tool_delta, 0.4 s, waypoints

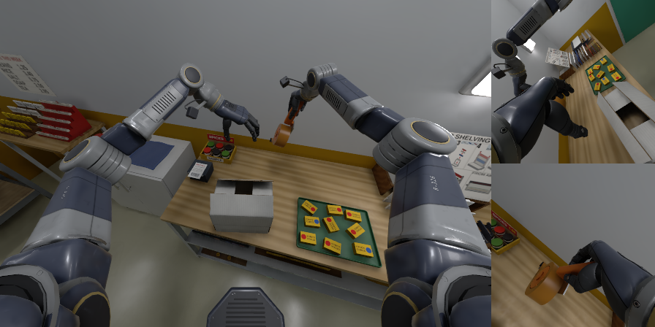R 202 391 649, -9 99 4, 5 -4 100, 15, tips 18 32 124, 19 63 125, 5 61 125, -12 49 117, -17 32 81. L -16 371 462, 16 99 6, -98 15 14, 83, tips 15 2 125, 21 -96 125, 4 -96 125, -12 -96 121, -27 -97 106. Base. Head 0 47. Camera 833, 0 74 67, 100 0 0

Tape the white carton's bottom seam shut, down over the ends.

R542450487507517534486t500542477i502478491m500484493r500499499l500500501 L501498503500500497504t500502500i500498500m500498500r500498500l500498499 B500500500
